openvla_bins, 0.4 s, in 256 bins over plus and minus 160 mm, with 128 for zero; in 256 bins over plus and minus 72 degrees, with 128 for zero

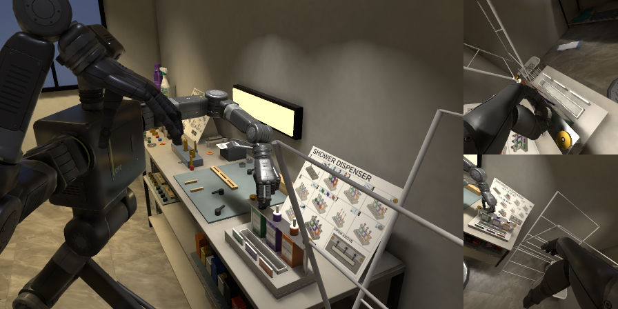R -154 -27 581, 2 93 37, 97 -11 22, 96, tips 15 -12 123, 21 106 124, 4 106 125, -13 107 122, -28 104 102. L 101 151 1149, 2 93 37, -16 -36 92, 25, tips 21 -27 124, 25 -66 125, 6 -68 125, -11 -43 55, -22 -42 51. Base. Camera 736, -2 -93 -37

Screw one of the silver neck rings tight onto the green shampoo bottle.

128 128 128 128 128 128 255 128 128 128 128 128 128 128 128 128 128 128 128 128 128 128 128 128 128 128 128 128 68 137 159 142 131 111 134 128 113 134 128 128 128 128 128 128 128 128 128
